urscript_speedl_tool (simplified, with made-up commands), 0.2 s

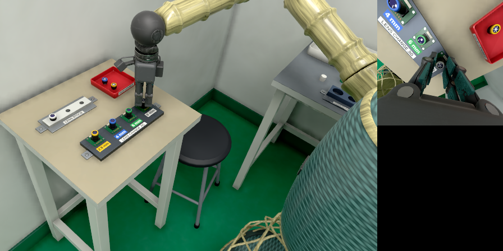R -44 625 716, 0 100 0, -4 0 100, 24. Base. Camera 1480, 11 71 70, 99 -15 0

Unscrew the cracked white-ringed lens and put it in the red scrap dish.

speedl(in_tool([0.000, 0.000, 0.000, 0.00, 0.00, 1.96]), a=5)
rq_move(200)
set_base([0.000, 0.000, 0.00])
